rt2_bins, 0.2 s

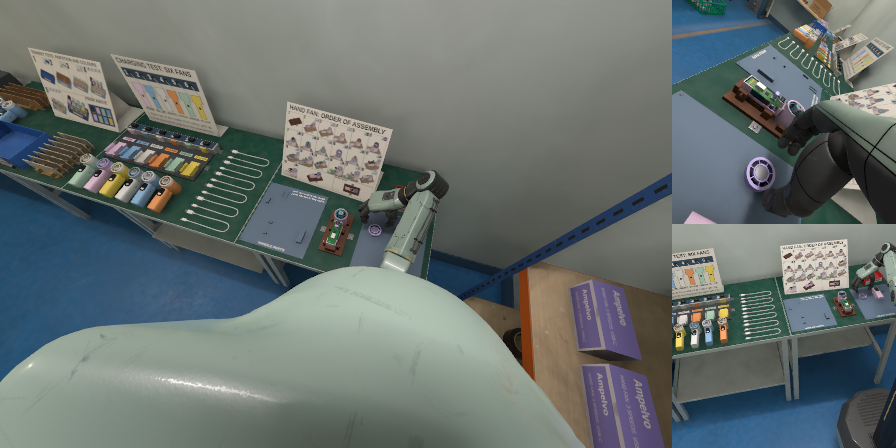R 582 27 866, 0 0 -100, -1 100 0, 62, tips 20 16 149, 30 97 150, 8 97 150, -13 48 79. Base. Head 19 60. Camera 93 21 1649, 47 16 -87, 32 -95 0

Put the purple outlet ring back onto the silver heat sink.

0 127 128 126 128 128 128 119 128 128 128 128 128 128 128 128 128 128 128 128 128 128 128 128 128
